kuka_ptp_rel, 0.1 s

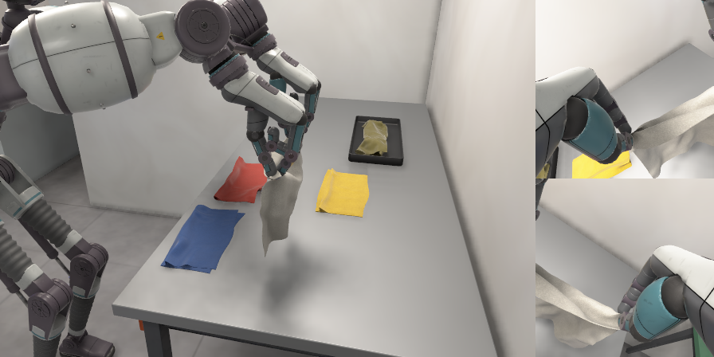R joints 131 52 -90 87 76 -68 36, 885 -311 1119, 0 1 -100, 100 4 0, 0, tips 18 50 151, 25 66 153, 9 56 79. L joints 123 12 -78 77 57 -87 64, 878 -119 1117, 0 0 -100, -100 -2 0, 0, tips 22 -51 151, 25 -68 153, 9 -55 79. Torso joints 404. Base. Camera 1038 -982 1435, -22 87 -44, 97 24 0

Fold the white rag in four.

R: PTP_REL {A1 0.03, A2 0.06, A3 0.01, A4 0.11, A5 -0.01, A6 -0.02, A7 0.05}
L: PTP_REL {A1 0.02, A2 0.00, A3 0.01, A4 0.06, A5 -0.01, A6 -0.04, A7 0.04}
